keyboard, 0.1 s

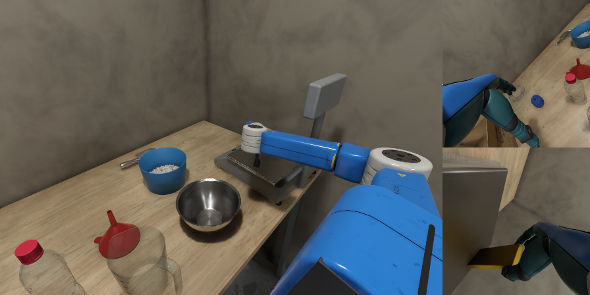R 170 377 734, 75 30 59, -62 0 78, 32, tips 15 15 124, 16 78 126, 6 45 63. L -419 200 76, 0 100 0, 68 0 -73, 96, tips 15 12 123, 21 -106 124, 4 -106 125. Base. Head -43 31. Camera 482, 0 52 85, 100 0 0

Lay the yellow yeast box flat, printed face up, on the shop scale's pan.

R> a4 f5 s3 k2 j2 x15
